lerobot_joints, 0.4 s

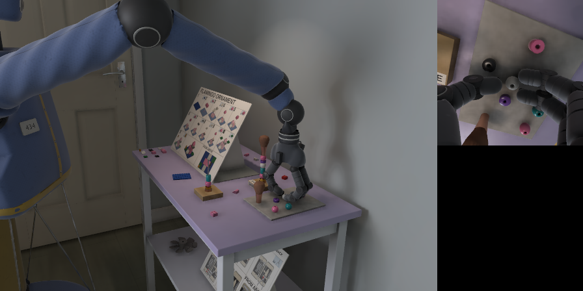R joints 117 6 -136 73 -55 37 -161, 935 -30 15, -1 0 -100, 76 -65 -1, 20, tips 0 -23 159, 15 20 160, -15 20 160. Torso joints 456. Base. Camera 821 -1088 508, -8 95 -30, 100 9 0
{"j1.pos": 116.7, "j2.pos": 5.8, "j3.pos": -136.1, "j4.pos": 73.1, "j5.pos": -55.1, "j6.pos": 37.3, "j7.pos": -161.3, "grip.pos": 13, "thumb_x.pos": 0.0, "thumb_y.pos": -22.5, "thumb_z.pos": 158.6, "index_x.pos": 15.2, "index_y.pos": 20.2, "index_z.pos": 160.0, "middle_x.pos": -15.2, "middle_y.pos": 20.5, "middle_z.pos": 159.9, "t1.pos": 455.6, "forward.pos": 0.0, "left.pos": 0.0, "turn_left.pos": 0.0}

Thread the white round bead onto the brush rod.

{"j1.pos": 116.5, "j2.pos": 5.8, "j3.pos": -136.1, "j4.pos": 73.1, "j5.pos": -55.0, "j6.pos": 37.2, "j7.pos": -161.3, "grip.pos": 10, "thumb_x.pos": 0.0, "thumb_y.pos": -17.5, "thumb_z.pos": 158.6, "index_x.pos": 15.2, "index_y.pos": 16.1, "index_z.pos": 160.0, "middle_x.pos": -15.2, "middle_y.pos": 16.5, "middle_z.pos": 160.0, "t1.pos": 455.6, "forward.pos": 0.0, "left.pos": 0.0, "turn_left.pos": 0.0}
